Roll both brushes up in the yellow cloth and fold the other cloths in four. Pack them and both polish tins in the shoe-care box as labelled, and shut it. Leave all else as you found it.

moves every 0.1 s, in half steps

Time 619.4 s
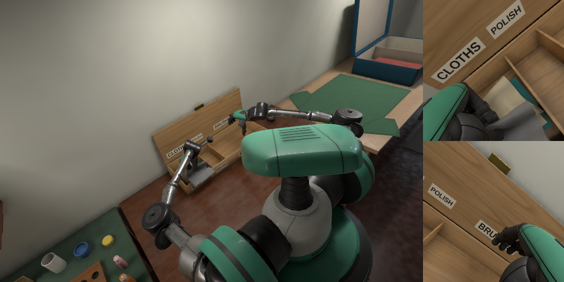C541 R508681475484597520439474575085t515496624i521596626m504596625r488597622l472598606e612647421 L447703434507599490560488421000t514462625i518446626m503448626r488453621l473412610e436654337

L499500504498500500500e503492505
L496502507498500498500
L495504511498500498500
L493508511497500497500
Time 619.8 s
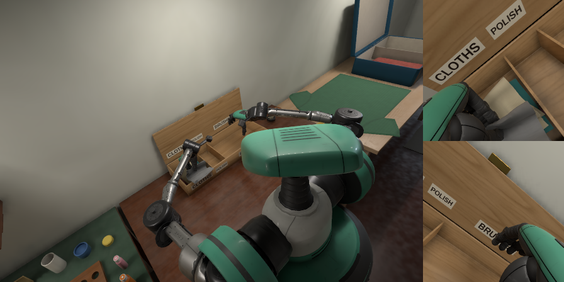C541 R508681475484597520439474575085t515496624i521596626m504596625r488597622l472598606e612647421 L446703436508599489559487421000t514462625i518446626m503448626r488453621l473412610e437654338

L493508513497502497500
L491508514497502497500
L491508514497502497500
L491508514497500497500
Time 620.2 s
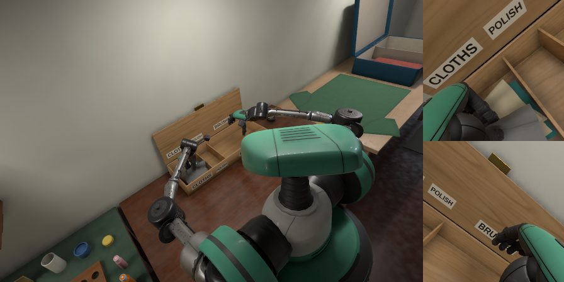C541 R508681475484597520439474575085t515496624i521596626m504596625r488597622l472598606e612647421 L444705438510599487558483420000t514462625i518446626m503448626r488453621l473412610e440654341

L493508515496500499500
L493508515496502499500
L493506513
L491506512
